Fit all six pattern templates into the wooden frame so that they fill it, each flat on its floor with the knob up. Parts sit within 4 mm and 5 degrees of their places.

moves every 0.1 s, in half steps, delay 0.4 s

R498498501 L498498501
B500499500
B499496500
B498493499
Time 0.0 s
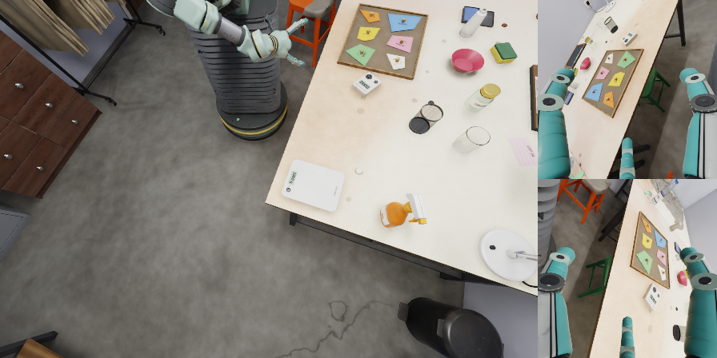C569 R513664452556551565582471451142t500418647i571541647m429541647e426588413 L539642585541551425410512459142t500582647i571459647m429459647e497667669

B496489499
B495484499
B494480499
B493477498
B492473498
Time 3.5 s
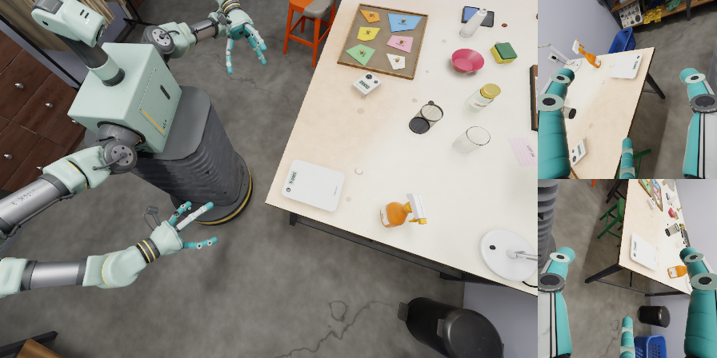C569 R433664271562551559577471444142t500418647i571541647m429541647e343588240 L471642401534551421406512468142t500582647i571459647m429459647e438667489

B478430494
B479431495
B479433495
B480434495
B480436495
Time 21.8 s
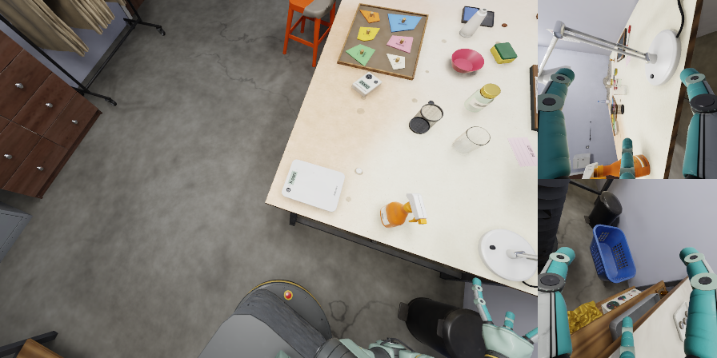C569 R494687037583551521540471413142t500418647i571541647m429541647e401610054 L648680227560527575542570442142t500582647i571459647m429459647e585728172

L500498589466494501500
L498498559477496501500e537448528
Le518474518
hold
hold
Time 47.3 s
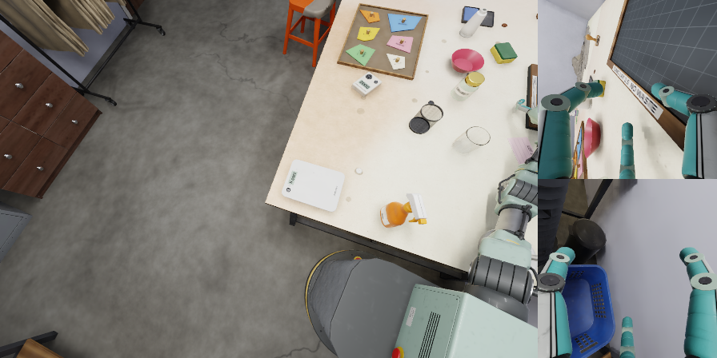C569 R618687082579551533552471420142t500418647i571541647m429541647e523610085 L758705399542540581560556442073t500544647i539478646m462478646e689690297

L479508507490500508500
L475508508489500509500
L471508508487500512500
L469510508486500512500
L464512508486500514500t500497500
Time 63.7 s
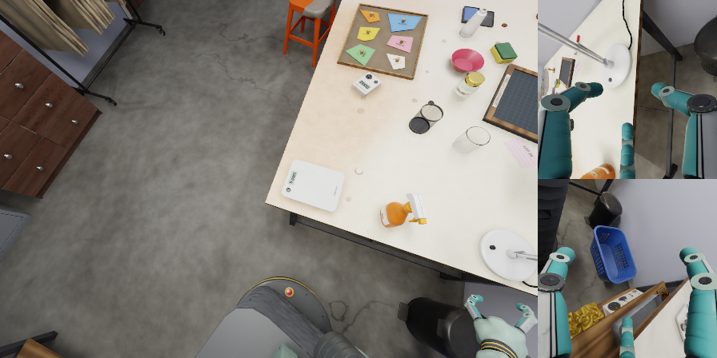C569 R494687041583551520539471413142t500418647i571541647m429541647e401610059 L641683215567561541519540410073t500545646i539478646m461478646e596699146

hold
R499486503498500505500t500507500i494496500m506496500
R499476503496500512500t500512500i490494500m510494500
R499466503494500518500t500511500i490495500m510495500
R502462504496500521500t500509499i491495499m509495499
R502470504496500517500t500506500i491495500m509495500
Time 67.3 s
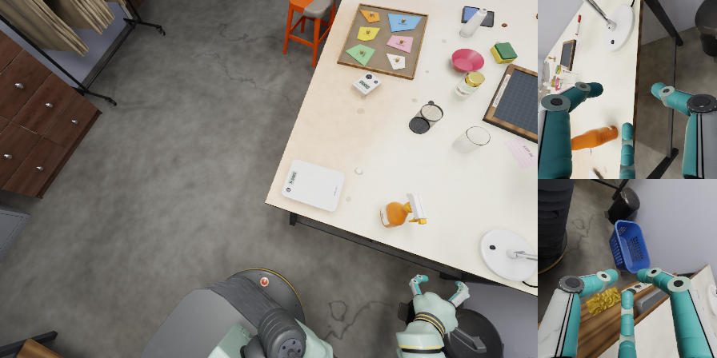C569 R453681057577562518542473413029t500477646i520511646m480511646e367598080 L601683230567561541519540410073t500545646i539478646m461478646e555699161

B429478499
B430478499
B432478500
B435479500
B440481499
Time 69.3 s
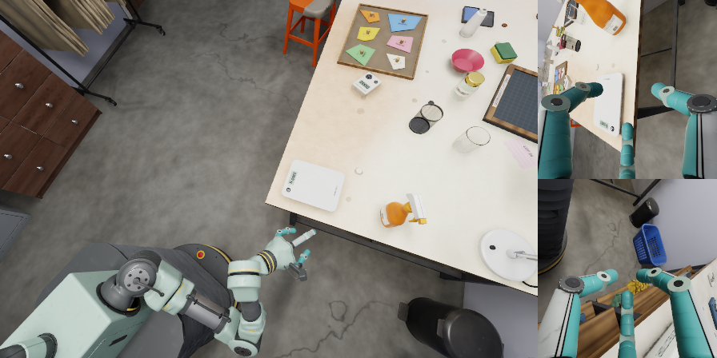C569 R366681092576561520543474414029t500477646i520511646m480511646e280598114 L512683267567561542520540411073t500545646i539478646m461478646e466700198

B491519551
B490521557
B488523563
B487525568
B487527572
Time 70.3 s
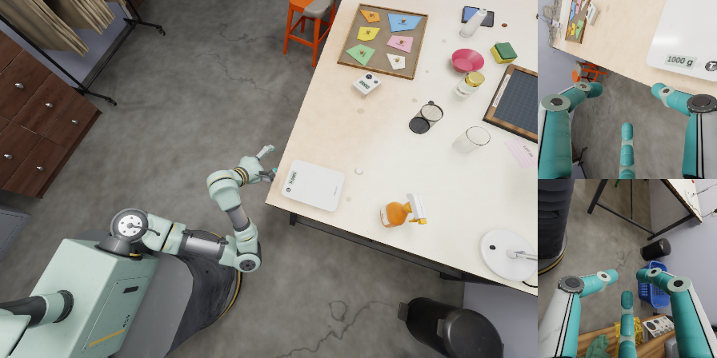C569 R410681127563561547573473437029t500477646i520511646m480511646e322598115 L478683344546561564552540425073t500545646i539478646m461478646e463699263

B483532588
B483532588
B483532588
B483532587
B484531585
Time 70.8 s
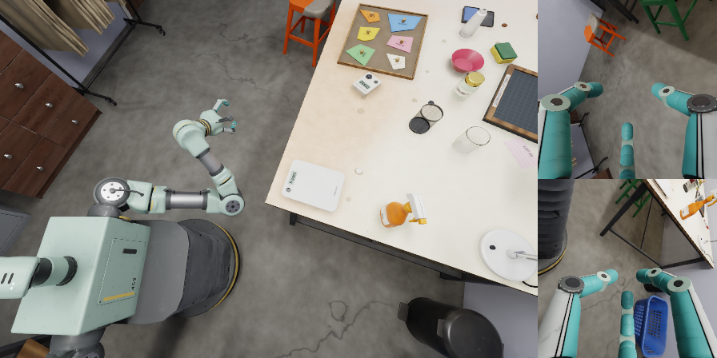C569 R435681170544561566590473465029t500477646i520511646m480511646e353598127 L426683397522561576575540447073t500545646i539478646m461478646e442699311

B484530582
B485529579
B486528575
B487526570
B488524566
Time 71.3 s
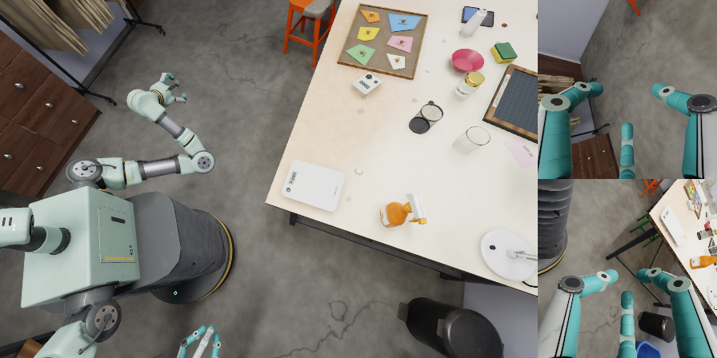C569 R444681209524562575596473491029t500477646i520511646m480511646e379598147 L373683425500561579587540469073t500545646i539478646m461478646e408699350

B489523561
B490521555
B491518548
B492515541
B494513534
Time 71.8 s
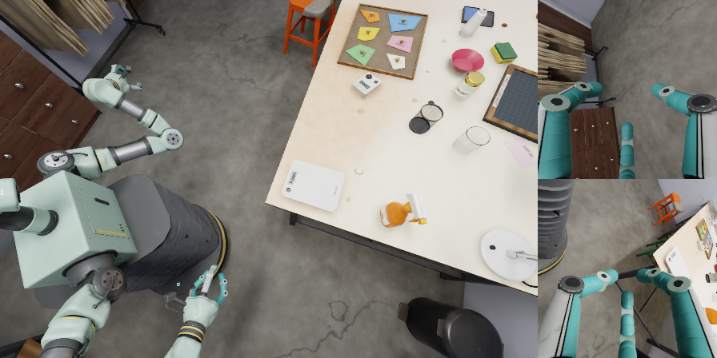C569 R442681245505562579595473515029t500477646i520511646m480511646e395598170 L319683437480561576591540492073t500545646i539478646m461478646e372699373

B496510527
B497507520
B498505512
hold
B502500501
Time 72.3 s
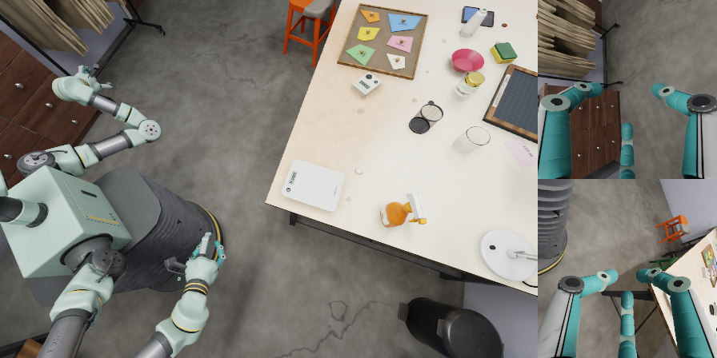C569 R437681265493562579592473529029t500477646i520511646m480511646e402598184 L288683438470561573592540505073t500545646i539478646m461478646e350699382

B505499501
B510500502
B514500503
B518500504
B521500505
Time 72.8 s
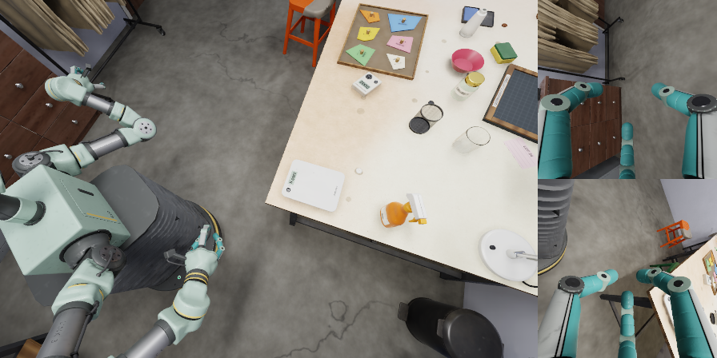C569 R437681269492561578591473531029t500477646i520511646m480511646e403598187 L284683438468561572592540507073t500545646i539478646m461478646e347700383

B525500506
B529499507
B532499508
B536500508
B539500509
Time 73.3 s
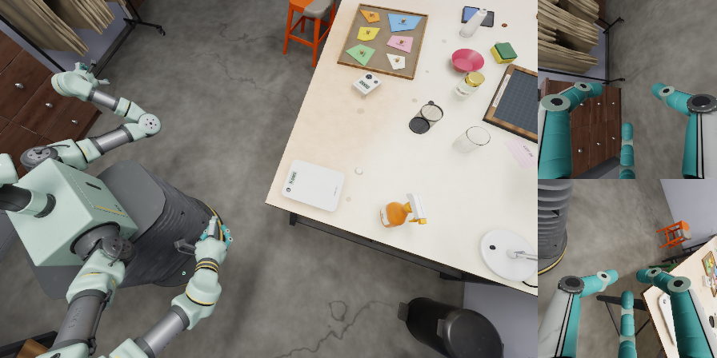C569 R445681279490561578591473532029t500477646i520511646m480511646e411598195 L289683445467561572591540509073t500545646i539478646m461478646e352700391

B542500510
B545500511
B549500512
B552499512
B554499513
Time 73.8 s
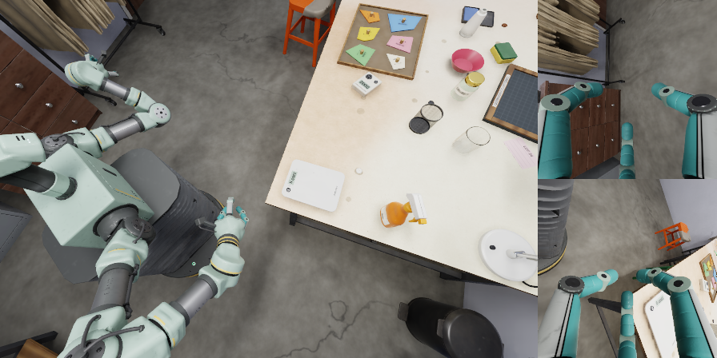C569 R457681295488561578590473535029t500477646i520511646m480511646e428598211 L297683456464561571591540511073t500545646i539478646m461478646e362700405

B556500513
B559500514
B561500514
B563500515
B565500515
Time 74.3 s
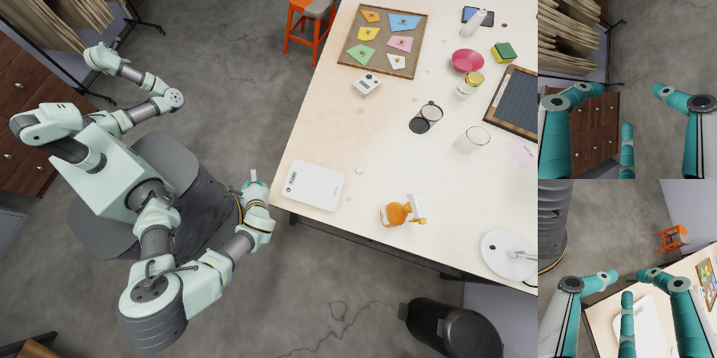C569 R476681320484561577588473539029t500477646i520511646m480511646e450598235 L308683474461561569590540515073t500545646i539478646m461478646e375700425

B566500516
B567500516
B568500516
B570500516
B571500517
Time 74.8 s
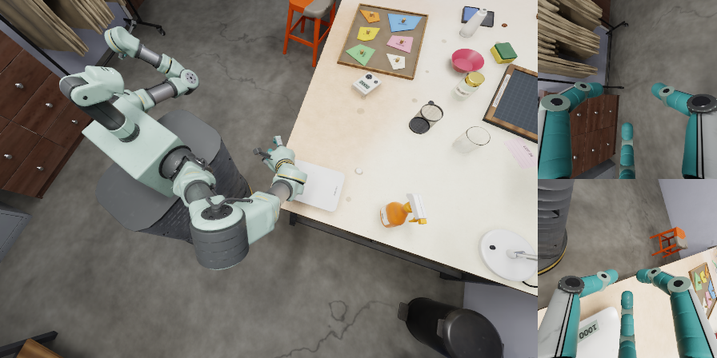C569 R496681351480561576586473544029t500477646i520511646m480511646e475598265 L321683496458561567589540520073t500545646i539478646m461478646e390700452

B571500517
B571499517
B571499517
B571500517
B570500516
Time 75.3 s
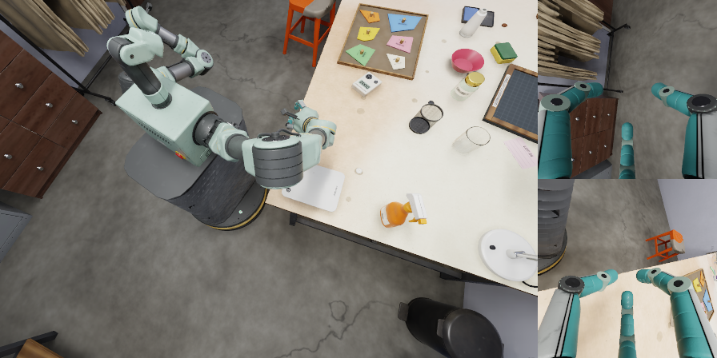C569 R517681388476561575583473549029t500477646i520511646m480511646e501598300 L333683522454561564588540526073t500545646i539478646m461478646e405700481

B570500516
B569500517
B568500517
B566500516
B565500515
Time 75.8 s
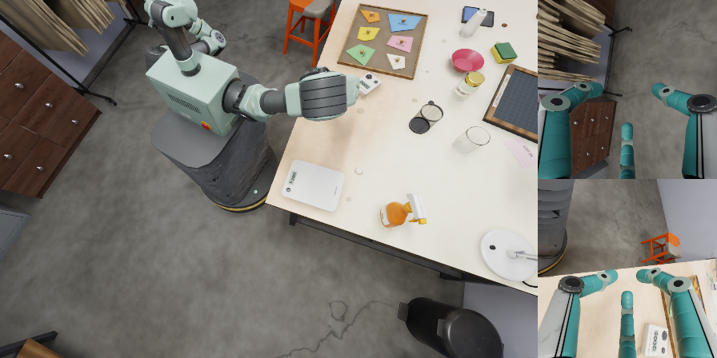C569 R536681425471561573580473554029t500477646i520511646m480511646e525598337 L344683548450561561586540531073t500545646i539478646m461478646e418700512

B563500515
B562500514
B560500514
B557500513
B554499513
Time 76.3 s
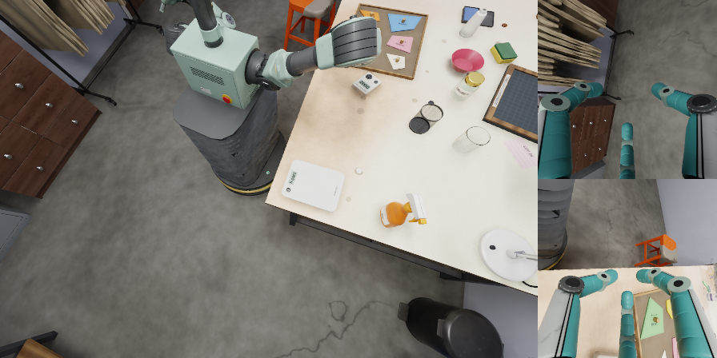C569 R551681462467561572577473558029t500477646i520511646m480511646e545598373 L352683573446561558584540536073t500545646i539478646m461478646e429699541

B552499512
B550500512
B547500511
B543500510
B540500510
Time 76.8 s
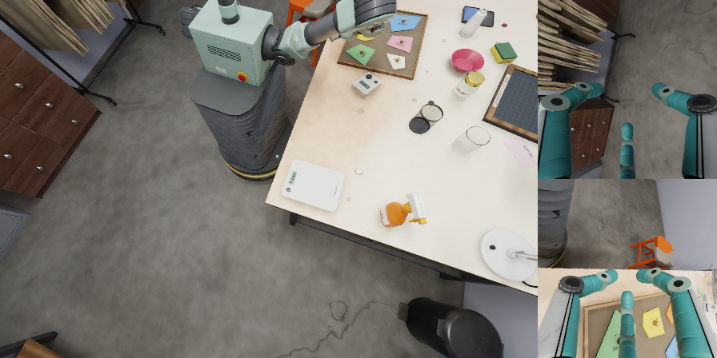C569 R564681496463561570574473562029t500477646i520511646m480511646e561598404 L360683597444561555582540540073t500545646i539478646m461478646e437699567

B537500509
B534499508
B530499507
B526500506
B522500505
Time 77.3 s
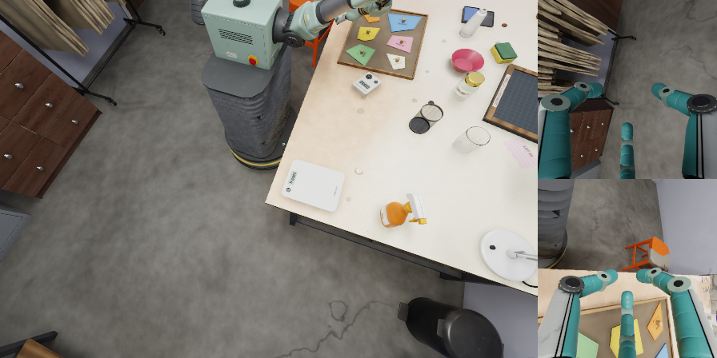C569 R570681518461561569571473565029t500477646i520511646m480511646e572598428 L363683612442561553581540543073t500545646i539478646m461478646e442699587

B518500504
B515500504
B511500503
B507500502
hold
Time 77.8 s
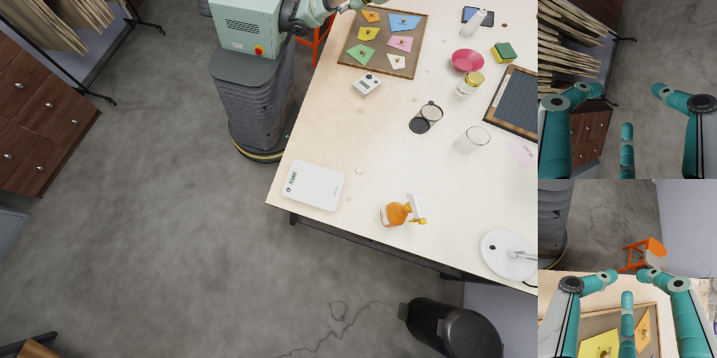C569 R574681532460562568570473566029t500477646i520511646m480511646e578598443 L365683622441561552580540545073t500545646i539478646m461478646e445699598

hold
hold
B502497500
B507488500
B514474499
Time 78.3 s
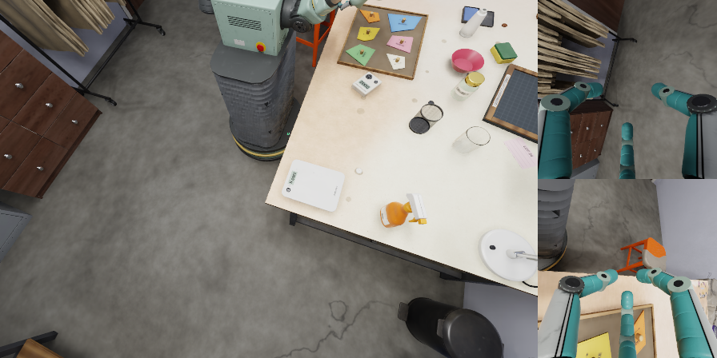C569 R575681536459561567570473567029t500477646i520511646m480511646e579598447 L365683624440561552580540545073t500545646i539478646m461478646e445699601

B521461498
B526453498
B528450498
B526453498
B522461499
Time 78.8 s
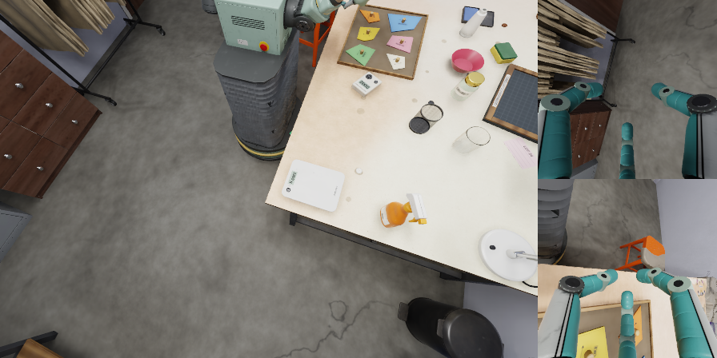C569 R585680537460562568570473566029t500477646i520511646m480511646e590598448 L375684626441562552580539545073t500545646i539478646m461478646e456700602

B515473499
B507487500
hold
hold
hold
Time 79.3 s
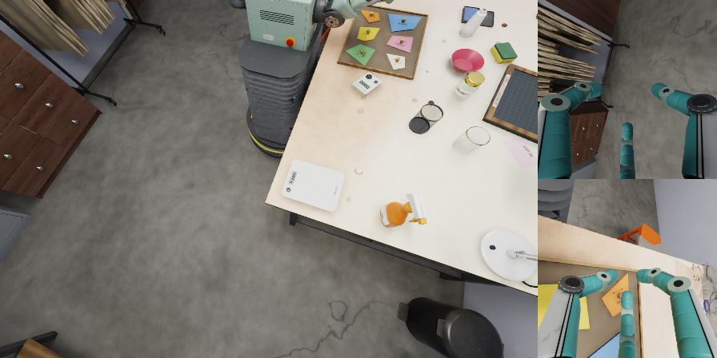C569 R612681540459561568570474566029t500477646i520511646m480511646e614598451 L402683630440561552580540545073t500545646i539478646m461478646e481700607

hold
hold
hold
hold
hold
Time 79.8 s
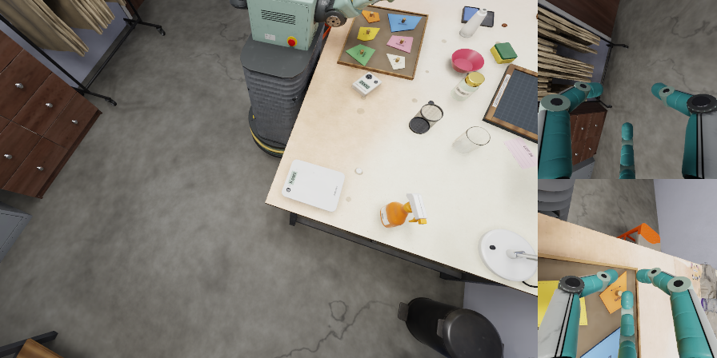C569 R611681540460561568570473566029t500477646i520511646m480511646e615598451 L402683630441561552580540545073t500545646i539478646m461478646e482700606

hold
R504498500501502497500
R514496503503504492500
R528494506509506485500
R542492507513510479500
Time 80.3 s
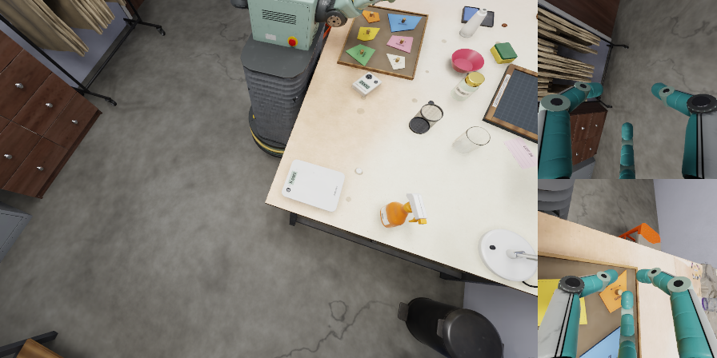C569 R611681540460561568570473566029t500477646i520511646m480511646e615598451 L402683630441561552580540545073t500545646i539478646m461478646e482700606

R559492508516514472500e498514475
R575490508518518465500e497516471
R592486503519522456500e494518466
R607484497518528449500e494526459
R621482489517532446500e492530454
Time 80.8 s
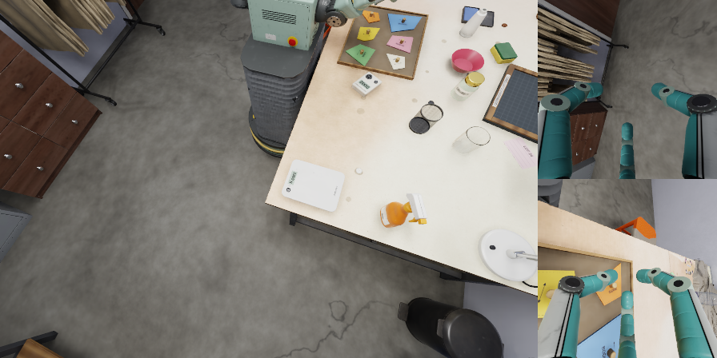C569 R618680541468561573570463561029t500477646i520511646m480511646e615600448 L402683630441561552580540545073t500545646i539478646m461478646e482700606

R631480476512536441500
R640480462507540439500
R645482447500542437500
R646486429493546440500e493548447
R642492414485548441500e496554448
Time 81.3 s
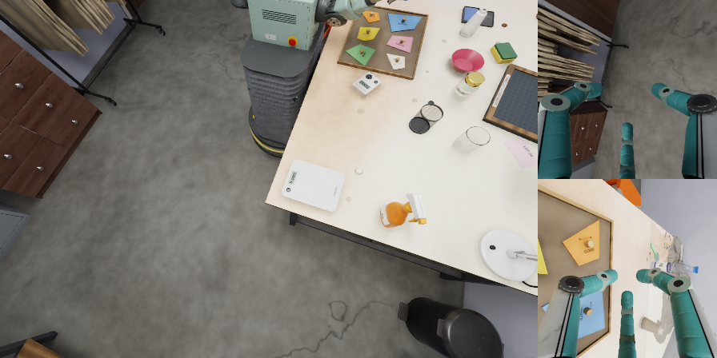C569 R639678541501557582563436544029t500477646i520511646m480511646e613604440 L402683630441561552580540545073t500545646i539478646m461478646e482700606

R635500397476548447500e496560448
R623510384468548453500e497566450
R610522373462548460500e498568453
R592530367454546467500e500570457
R576538363449542476500e502572462
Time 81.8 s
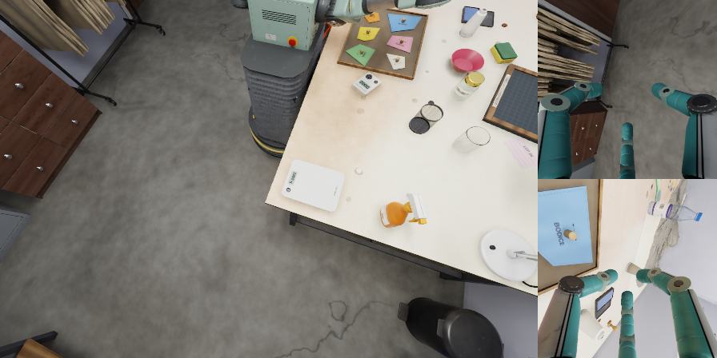C569 R668676528546551573544416532029t500477646i520511646m480511646e611614429 L402683630441561552580540545073t500545646i539478646m461478646e482700606

R559546365446536483500e502570467
R541552369443532493500e503568471
R525554377444526499500e503566477
R512554387444522506500e505564481
R501554398445516509500e508560488
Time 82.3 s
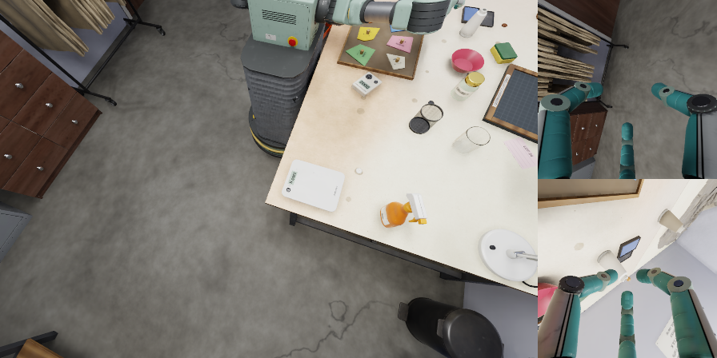C569 R687682502574554540536418545030t500477646i520511646m480511646e610627421 L402683630441561552580540545073t500545646i539478646m461478646e482700606

R493552410449512512500e510558492
R488546423452508515500e507548491
R484540435457504517500e509544496
R484534446464502517500e507538497
R484526457469500515500e509534501
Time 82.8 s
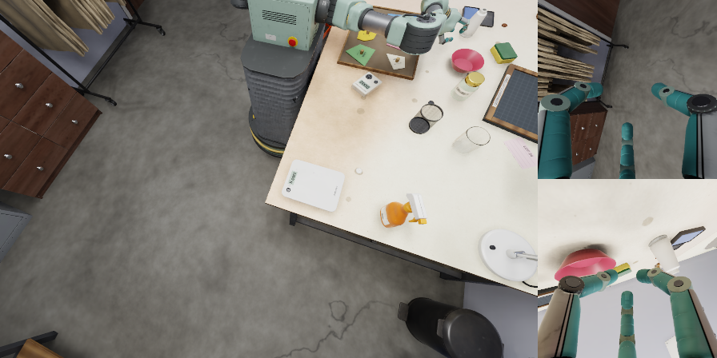C569 R691693480576565508545439565030t500477646i520511646m480511646e610639416 L402683630441561552580540544073t500545646i539478646m461478646e482700607

R486520467477500512500e507524501
R490512476482500508500e508516503
Re505510502
R496502491494500502500
hold
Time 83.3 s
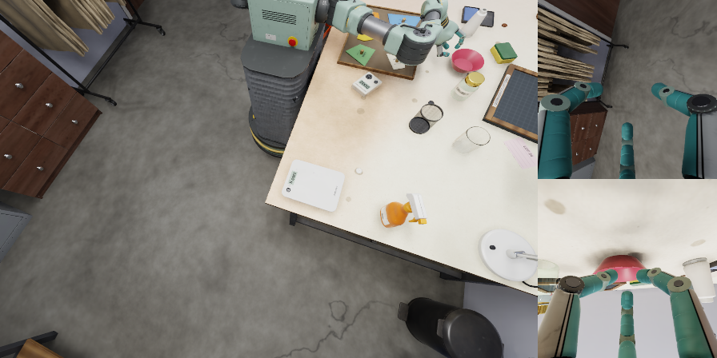C569 R688700469569572491551461577030t500477646i520511646m480511646e611647415 L402683630441561552580540545073t500545646i539478646m461478646e482700606

R497498497
hold
hold
R504502500
R513510499
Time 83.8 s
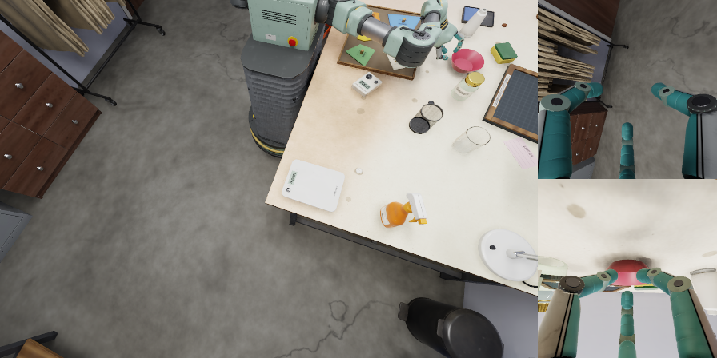C569 R687702467567573487552466578030t500477646i520511646m480511646e611648415 L402683630441561552580540544073t500545646i539478646m461478646e482700606

R523520497
R528528495
R532532493
R530532494
R526528494
R521522493
R514514497
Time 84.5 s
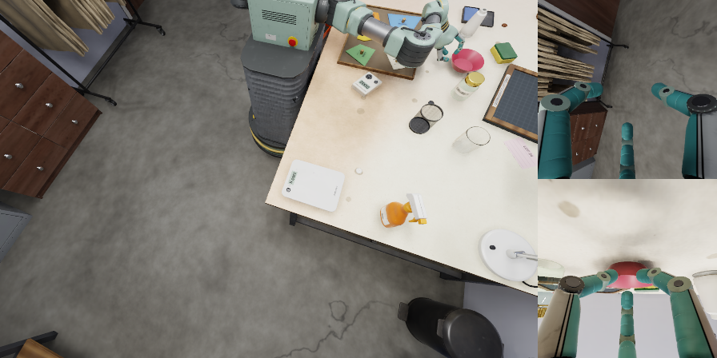C569 R691705467567573487552466578030t500477646i520511646m480511646e613650416 L402683630441561552580540545073t500545646i539478646m461478646e482700607

R509508496
hold
R502500499
Re503508501
hold
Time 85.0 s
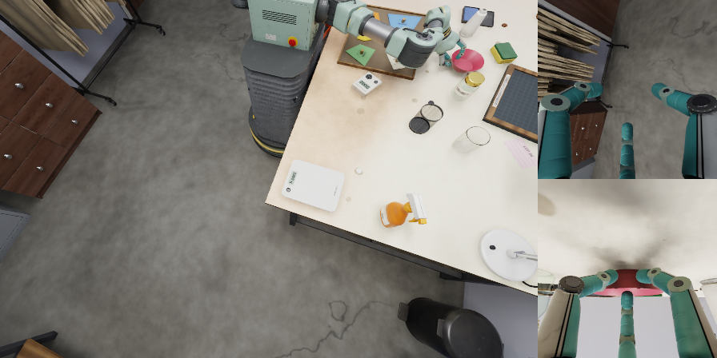C569 R695710466567573487552466578030t500477646i520511646m480511646e615652418 L402683630441561552580540545073t500545646i539478646m461478646e482700607

hold
hold
hold
Rt500503500i497498500m503498500
Rt500504500i496498500m504498500
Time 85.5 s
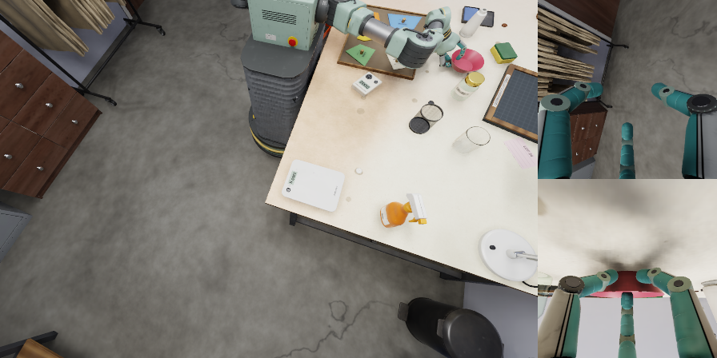C569 R696711466567573487552466578030t500477646i520511646m480511646e616653418 L402683630441561552580540545073t500545646i539478646m461478646e482700606

Rt500504500i496498500m504498500
Rt500504500i496498500m504498500
Rt500504500i496498500m504498500
Rt500504500i496498500m504498500
Rt500504500i496498500m504498500
Rt500504500i496497500m504497500
